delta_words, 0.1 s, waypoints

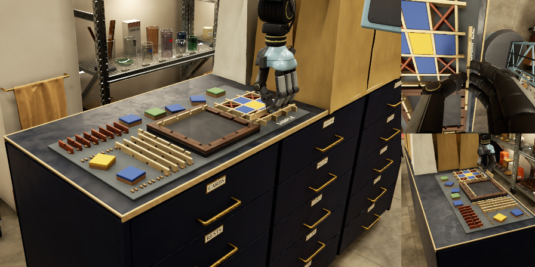R 229 493 1274, 5 100 -5, 72 -7 -69, 0, tips 0 -13 175, 30 10 178, 0 10 178, -30 10 178. Base. Camera 574, 1 42 91, 100 -2 0

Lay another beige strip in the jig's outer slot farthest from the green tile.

R left 47 near 39 cw 1t500520490i500489495m500488495r500489495 B500500500
